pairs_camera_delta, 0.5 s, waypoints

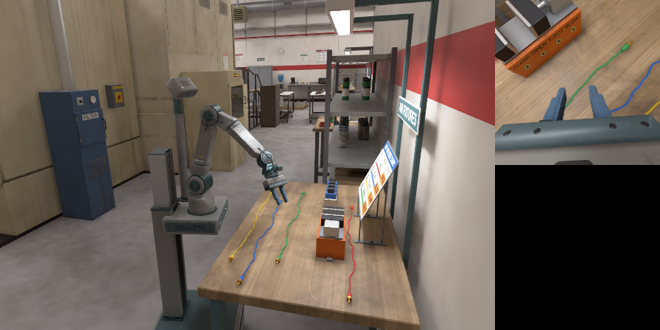R 169 175 1613, 36 90 -23, -81 18 -55, 36. Base. Camera 800, -3 -96 -28

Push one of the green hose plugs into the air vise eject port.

position x=-19 y=+110 z=-122 rotation rx=+0.9 ry=+30.5 rz=+8.8
